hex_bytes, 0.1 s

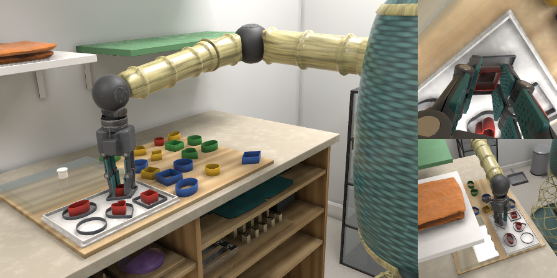R -235 421 957, 0 100 0, 99 0 -14, 26. Camera 469, -1 31 95, 100 4 0

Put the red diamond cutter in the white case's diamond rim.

800800800800800800A47
